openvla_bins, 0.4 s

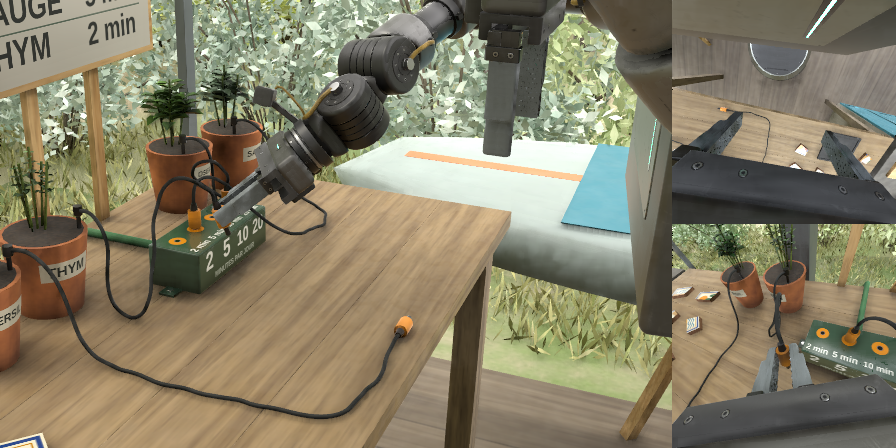R -143 -16 1150, -79 60 9, -19 -38 91, 16. L 146 -85 735, -2 92 39, -37 35 -86, 110. Camera 562, 2 -92 -39

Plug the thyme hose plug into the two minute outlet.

91 118 162 126 159 192 0 128 128 128 128 128 128 255
